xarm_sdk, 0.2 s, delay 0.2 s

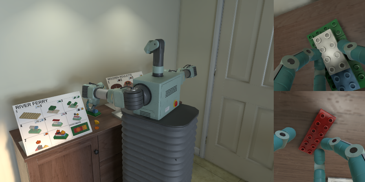R 299 -644 47, -1 0 -100, 63 78 -1, 32, tips 0 -49 146, 10 5 147, -10 6 147. L 671 -56 51, 53 2 -85, 0 -100 -3, 17, tips 0 39 146, 5 -2 147, -5 -2 147. Base. Camera -526 1017 728, 53 -79 -32, -83 -56 1
right.set_servo_cartesian([299.0, -643.8, 46.9, -179.6, -0.4, 141.1])
right.set_gripper_position(191)
right.move_thumb(0.0, -48.7, 146.0)
right.move_index(9.9, 5.5, 146.9)
right.move_middle(-10.2, 6.2, 146.9)
left.set_servo_cartesian([671.0, -55.8, 50.5, -177.8, -32.2, -1.4])
left.set_gripper_position(101)
left.move_thumb(0.0, 39.1, 145.8)
left.move_index(4.7, -2.0, 146.9)
left.move_middle(-4.8, -1.9, 146.9)
base.move(0.0, 0.0, 0.0)

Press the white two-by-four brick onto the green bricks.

right.set_gripper_position(192)
right.move_thumb(0.0, -48.4, 146.1)
right.move_index(9.9, 5.6, 146.9)
right.move_middle(-10.4, 6.3, 146.7)
left.set_servo_cartesian([669.9, -55.2, 34.4, -177.5, -31.9, -1.6])
left.set_gripper_position(220)
left.move_thumb(0.0, 9.1, 134.3)
left.move_index(-30.2, 17.6, 112.5)
left.move_middle(31.0, 18.0, 112.0)
base.move(0.0, 0.1, 0.0)
